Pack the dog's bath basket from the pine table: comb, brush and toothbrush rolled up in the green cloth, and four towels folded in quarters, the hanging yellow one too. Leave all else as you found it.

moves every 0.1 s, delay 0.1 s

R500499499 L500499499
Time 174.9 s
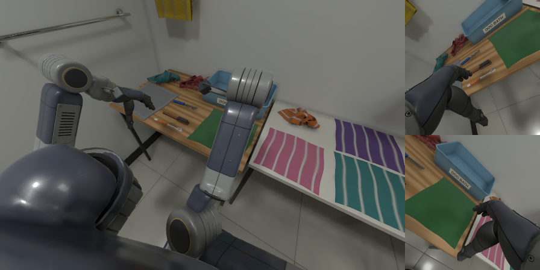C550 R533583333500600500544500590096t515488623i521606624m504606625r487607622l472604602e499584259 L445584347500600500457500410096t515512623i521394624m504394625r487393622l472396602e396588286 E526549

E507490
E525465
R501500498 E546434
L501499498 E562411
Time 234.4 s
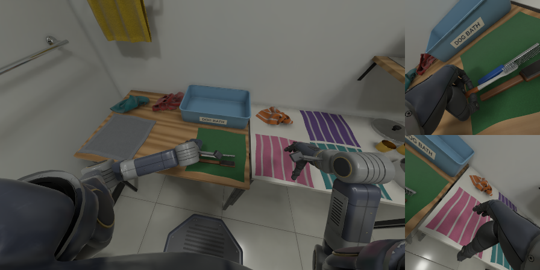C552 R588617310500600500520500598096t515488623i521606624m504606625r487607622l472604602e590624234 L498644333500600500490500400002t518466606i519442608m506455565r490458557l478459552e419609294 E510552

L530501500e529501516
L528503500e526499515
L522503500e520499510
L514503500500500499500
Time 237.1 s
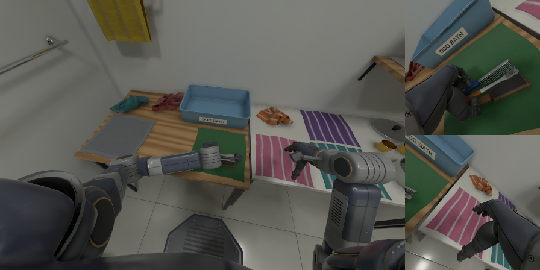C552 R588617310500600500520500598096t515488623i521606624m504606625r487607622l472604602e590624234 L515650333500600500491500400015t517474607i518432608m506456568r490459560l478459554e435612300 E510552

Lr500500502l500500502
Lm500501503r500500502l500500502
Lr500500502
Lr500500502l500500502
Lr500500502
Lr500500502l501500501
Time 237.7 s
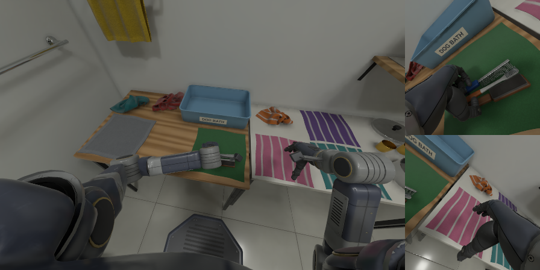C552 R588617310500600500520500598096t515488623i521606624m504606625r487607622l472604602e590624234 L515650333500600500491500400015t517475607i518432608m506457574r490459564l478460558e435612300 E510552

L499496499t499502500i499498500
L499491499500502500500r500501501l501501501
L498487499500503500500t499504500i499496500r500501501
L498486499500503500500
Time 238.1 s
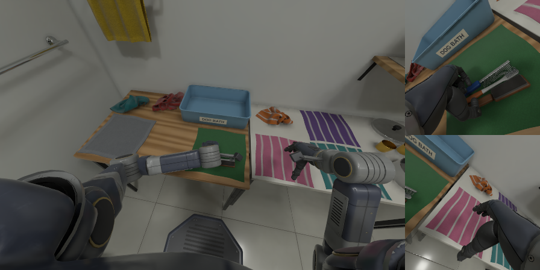C552 R588617310500600500520500598096t515488623i521606624m504606625r487607622l472604602e590624234 L515647333500600500489500401018t517476607i517430608m506457574r490459566l479460559e435611301 E510552

L498485498500504500500t500504500i500496500e497493507
L497485498500504500500e496492507
L498489499500503500500
L499495499
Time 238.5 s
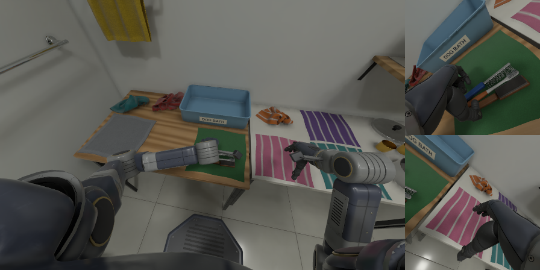C552 R588617310500600500520500598096t515488623i521606624m504606625r487607622l472604602e590623234 L514641333500600500484500401024t517481607i517425608m506457574r490460566l479461559e433608303 E510552

hold
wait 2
Lt500502504i499497505m500500504r500500501
Lt502509513i500487514m499497521r500502512l501502505
Lt500520517i502476516m498476542r498488541l501500525
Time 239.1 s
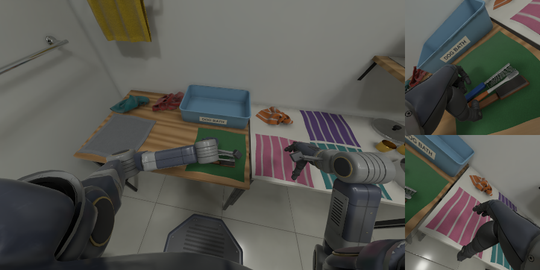C552 R588617310500600500520500598096t515488623i521606624m504606625r487607622l472604602e590623234 L514640333500600500483500401026t517481608i516424610m506457575r490460566l479461559e433608303 E510552

Lt499527512i504475509m498445544r497461553l497477545
Lt499521503i505485501m499448527r497436539l490443539
Lt498511499m500463508r500452516l493441518
Lm500483500r501475500l496461498
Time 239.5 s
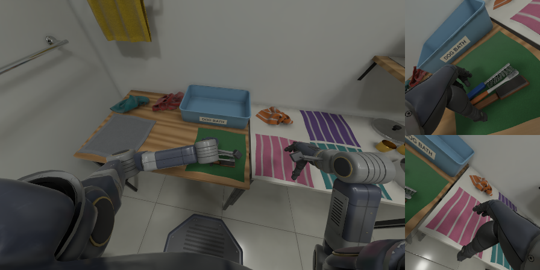C552 R588617310500600500520500598096t515488623i521606624m504606625r487607622l472604602e590623234 L514640333500600500483500401090t517508624i520395624m504411625r487424622l475438607e433608303 E510552

Lr500488498l500483493
Lt500501500l501494497
Lr500496499
Li501495499m501500500r500520500l501507503
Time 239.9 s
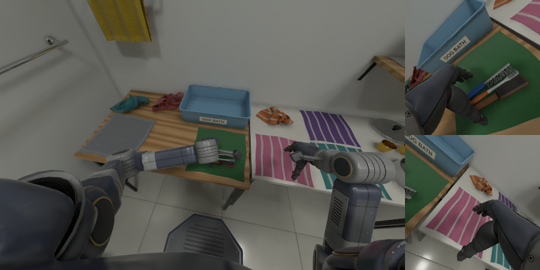C552 R588617310500600500520500598096t515488623i521606624m504606625r487607622l472604602e590623234 L514640333500600500483500401096t515512623i521399626m504394626r488395622l472399604e433608303 E510552

Li502495499r500549487l502533504
Li503496499m502500500r502561458l506559484
Li502499500r503540449l506552458
Lr502515463l503527456
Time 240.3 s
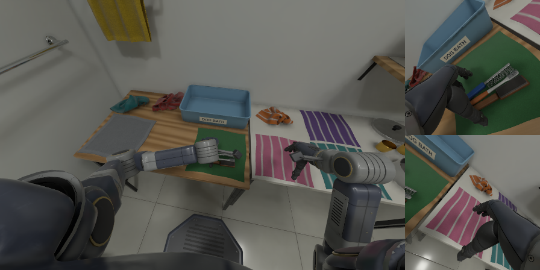C552 R588617310500600500520500598096t515488623i521606624m504606625r487607622l472604602e590623234 L514640333500600500483500401096t515512623i523395624m505394626r488445606l476435606e433608303 E510552

hold
Ll501499493
L501499499t500497501i500502501m500503500r500500498l501500498
L505498496r500500498l501500498
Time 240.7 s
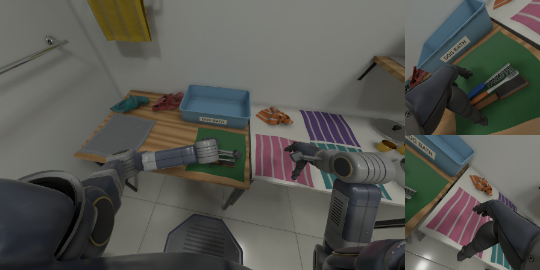C552 R588617310500600500520500598096t515488623i521606624m504606625r487607622l472604602e590623234 L514640333500600500483500401096t515512623i524395625m506394626r490460569l479462563e433608303 E510552

L510498494t500494502i500504501m500503500r500500497l500499497
L512498493t500496501m500499500
L511498492500499500500t500494501m500502500r500500498
L510498493t500498500i500502500m500503500
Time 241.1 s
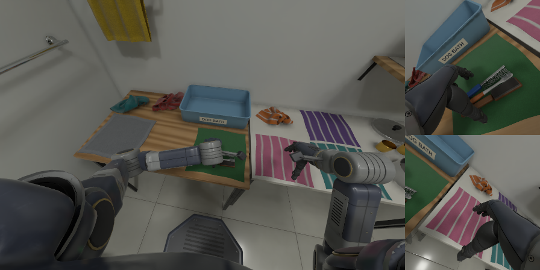C552 R588617310500600500520500598096t515488623i521606624m504606625r487607622l472604602e590623234 L518640331500600500483500401094t515507625i524399626m506397625r490460567l479461560e437608305 E510552

L510499493t500497500i500504500m500508500
L510499494t500497500m500505500
L509499494i500507500m500507500
L507499495t499497500i500503500
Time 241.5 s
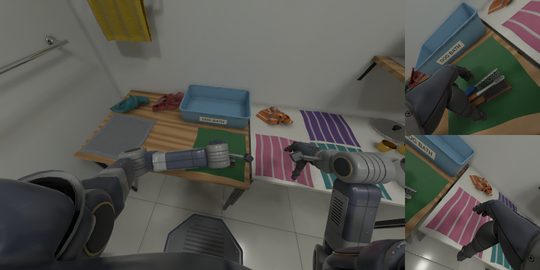C552 R588617310500600500520500598096t515488623i521606624m504606625r487607622l472604602e590623234 L523639328500600500484500401084t516503625i524403626m506403625r490460566l479461560e442608306 E510552

L506499495t499494500i500506500m500508500
L506499496500499500500t500492500i500503500m500505500
L505499496t500491500i500506500m500505500
L504499497t500493500i500508500m500505500
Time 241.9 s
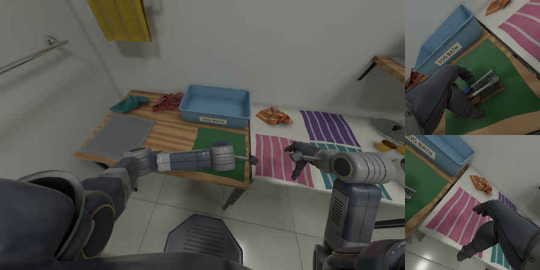C552 R588617310500600500520500598096t515488623i521606624m504606625r487607622l472604602e590623234 L526639326500600500485500401071t515496625i524410626m506411625r490460566l479461560e446608306 E510552

L503499497i500506500m500505500
Lt500499500m500505500
L500500498t500495500i500503500m500505500
L500502499t500499500i500503500m500505500e500498502
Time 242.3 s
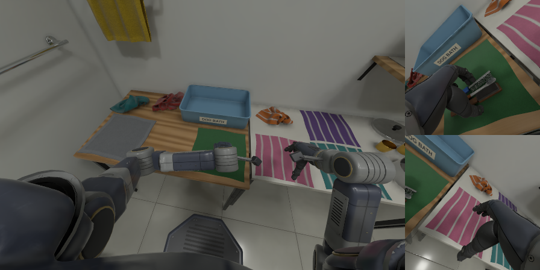C552 R588617310500600500520500598096t515488623i521606624m504606625r487607622l472604602e590623234 L528639325500600500485500401058t515490625i524417626m506416626r490460566l479461560e448608307 E510552

L500504499t500495500i500504500m500505500
L499507499t500497500i500505500m500505500
L499511499i500506500m500505500
L499513499t500496500i500505500m500504500
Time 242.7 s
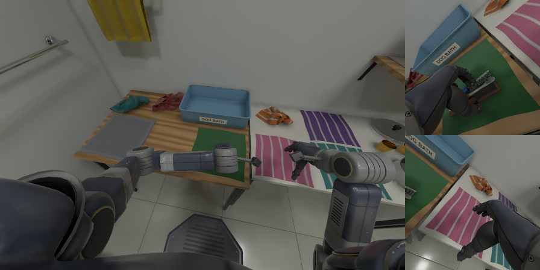C552 R588617310500600500520500598096t515488623i521606624m504606625r487607622l472604602e590623234 L528641325500600500485500401048t515485625i524421626m506423626r490460566l479461560e448608306 E510552

L499512499t500496500
L499507499t500498499i500503499
Lt500497500i500501500
Lt500498500
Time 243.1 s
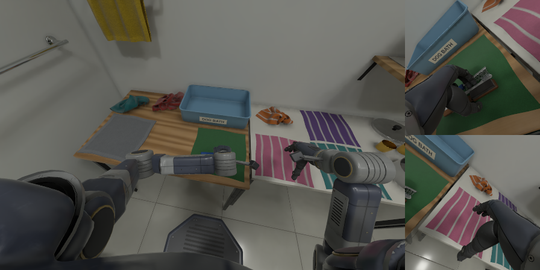C552 R588617310500600500520500598096t515488623i521606624m504606625r487607622l472604602e590623234 L528646325500600500485500401040t515481625i523427626m506426625r490460566l479461560e447610305 E510552

hold
Lt500495500i500505500m500505500
Lt500494500i500507500
Lt500494500i500507500m500505500
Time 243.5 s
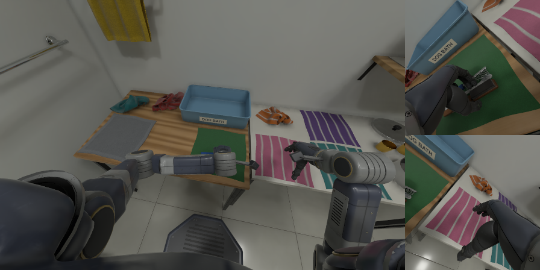C552 R588617310500600500520500598096t515488623i521606624m504606625r487607622l472604602e590623234 L528646325500600500485500401033t515477625i524429626m506429626r490460566l479461560e447610305 E510552

Lt500494500i500507500m500505500
L500500500t500494500i500507500m500505500
Lt500494500i500507500m500505500
Lt500497500m500506500
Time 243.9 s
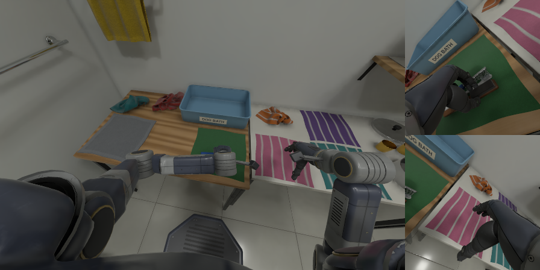C552 R588617310500600500520500598096t515488623i521606624m504606625r487607622l472604602e590623234 L528646325500600500485500401019t515471625i524438626m506435626r490460566l479461560e447610305 E510552

Lt500499499i500502499m501505500
Lt500496499i500503499m500501500
Lt501490497i499506498m500502498
Lt501484496i499509498m500504497r500500497l500500498
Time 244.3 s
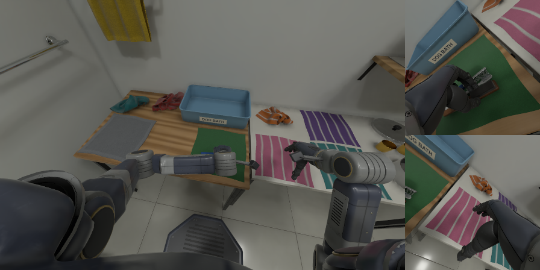C552 R588617310500600500520500598096t515488623i521606624m504606625r487607622l472604602e590623234 L528646325500600500485500401017t515471625i524439626m506438626r490460566l479461560e447610305 E510552

Lt502481495i498511497m500507497l501500497
L499499499t502482495r500500497
Lr500500497l501499497
Lr500500497
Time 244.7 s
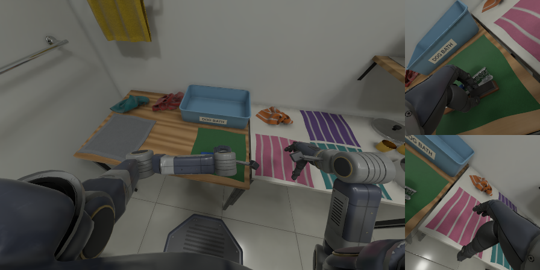C552 R588617310500600500520500598096t515488623i521606624m504606625r487607622l472604602e590623234 L528646325500600500485500401015t515469625i524440626m507438625r490460563l479461557e447610305 E510552

Lm499507497r500500497l500500498
Lt503483495r500500497l500500498
hold
L499495500r500499498l500499498
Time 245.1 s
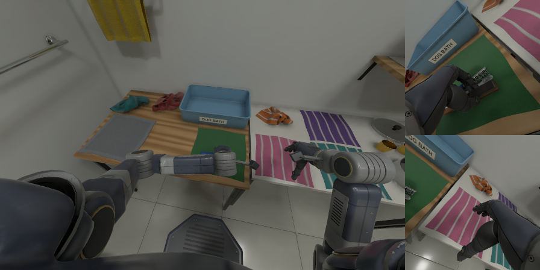C552 R588617310500600500520500598096t515488623i521606624m504606625r487607622l472604602e590623234 L528646325500600500485500401015t515469625i524440626m506438625r490460559l479460554e447610305 E510552

L499491500
L500490499
L500491499r500499499l500499499
L499493500
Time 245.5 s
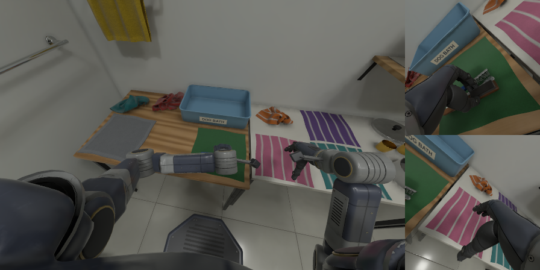C552 R588617310500600500520500598096t515488623i521606624m504606625r487607622l472604602e590623234 L528643325500600500485500401015t515469625i524440626m506438625r490460557l479459552e447609305 E510552

L499494501500499500500
L500495504r499499499e502495505
L500496509500498500500e502494505
L501497514500497500500e502495504
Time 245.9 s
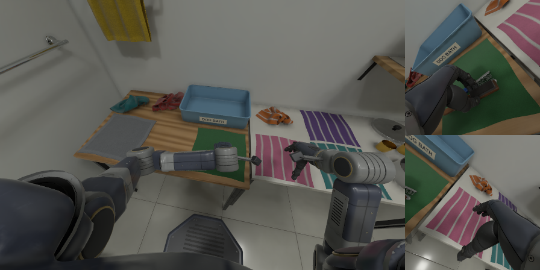C552 R588617310500600500520500598096t515488623i521606624m504606625r487607622l472604602e590623234 L528640327500600500486500401015t515469625i524440626m506438625r490458556l478459551e448608307 E510552

L501497517500497500500e502495504
L501498515501498500500e502496504
L500499511501498499500e501497503
L500500507500498499500
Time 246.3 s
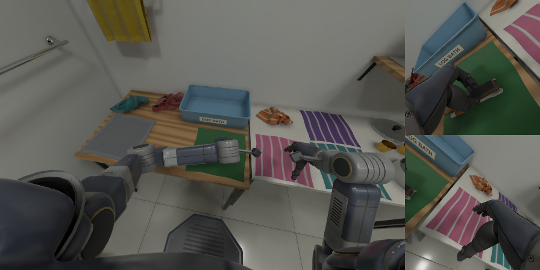C552 R588617310500600500520500598096t515488623i521606624m504606625r487607622l472604602e590624233 L529640333500600500490500401015t515469625i524440626m506438625r490458556l478459551e449606308 E510552

L499501503
L499504500
L499506500
L499504500500499500500
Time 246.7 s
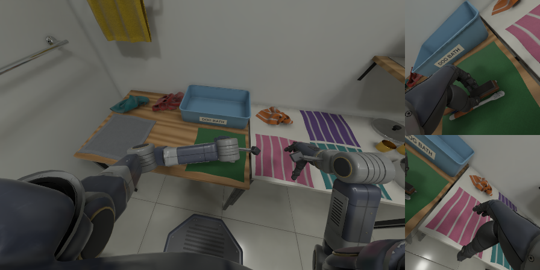C552 R588617310500600500520500598096t515488623i521606624m504606625r487607622l472604602e590624234 L529641335500600500491500400015t515469625i524440626m506438625r490458556l478459551e449606309 E510552

hold
hold
L500500499
L500501499
L499502499
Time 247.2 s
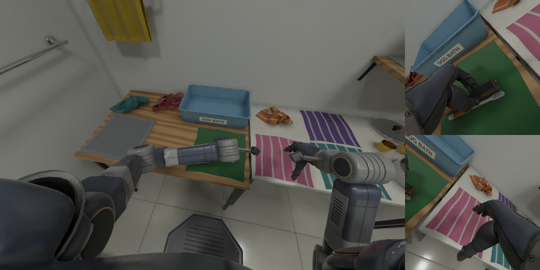C552 R588617310500600500520500598096t515488623i521606624m504606625r487607622l472604602e590624234 L529642335500600500492500400015t515469625i524440626m506438625r490458556l478459551e449607308 E510552

L499502499
Lt504483495i498511496r500499499
hold
hold
